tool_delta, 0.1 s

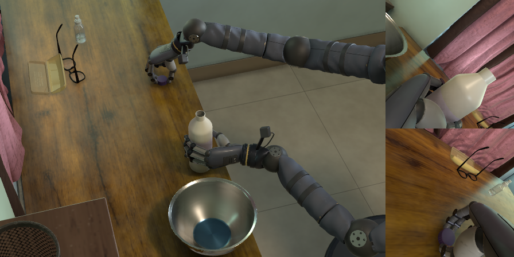R -106 1404 1482, 0 100 -1, -99 0 16, 24, tips 15 26 124, 24 65 126, 6 66 125, -10 40 60, -21 40 54. L 1 1306 1159, -68 0 74, 74 0 68, 40, tips 15 -19 124, 21 -75 125, 5 -73 125, -13 -77 121, -27 -91 109. Camera 1419, 0 74 67, 100 1 0

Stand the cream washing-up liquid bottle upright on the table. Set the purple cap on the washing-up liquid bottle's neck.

R500500501500500500485t502518495i498489497m500492497r500501497l500501499 L500500500500500500485t501466490i499519497m500510497r500506499l500501500
